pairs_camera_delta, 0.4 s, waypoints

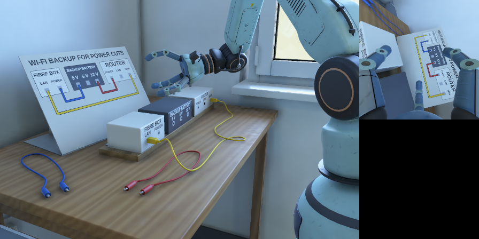R -73 -124 989, -95 28 -14, -30 -68 67, 113, tips 0 -71 147, 54 31 147, -52 30 146. Base. Camera 1144, 0 -96 -29

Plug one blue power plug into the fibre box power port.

position x=-65 y=+30 z=-79 rotation rx=+7.7 ry=-17.7 rz=-7.5 grip=-9 thumb thumb_x=+0 thumb_y=+0 thumb_z=+0 index index_x=-7 index_y=-5 index_z=+0 middle middle_x=+6 middle_y=-4 middle_z=+0 | base forward=+0 left=+0 turn_left=+0.0
